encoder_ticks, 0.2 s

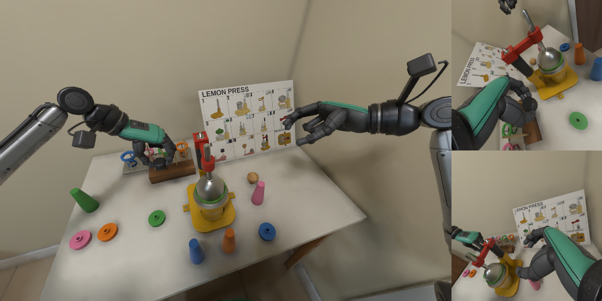R joints 18 38 17 124 85 -80 42, 452 -200 292, -6 83 -56, 100 7 -1, 53, tips 15 13 125, 23 80 125, 6 80 125, -10 40 66, -21 39 59. L joints 54 49 -36 108 86 -82 -29, 482 153 181, -1 1 -100, -31 95 1, 28, tips 16 -26 124, 24 -69 125, 6 -69 125, -10 -43 56, -22 -42 51. Torso joints 227. Base. Camera 150 -7 523, 73 -7 -68, -8 -100 1
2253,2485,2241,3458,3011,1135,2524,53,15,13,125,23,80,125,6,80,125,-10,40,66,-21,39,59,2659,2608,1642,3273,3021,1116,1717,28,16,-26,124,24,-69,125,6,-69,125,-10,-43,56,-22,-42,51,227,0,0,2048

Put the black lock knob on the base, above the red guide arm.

2253,2486,2242,3458,3011,1134,2525,52,15,12,125,23,81,125,6,80,125,-10,40,66,-21,40,58,2730,2582,1646,3305,3004,1075,1849,13,17,-41,120,23,-61,123,5,-60,122,-10,-42,56,-21,-42,51,227,0,0,2048
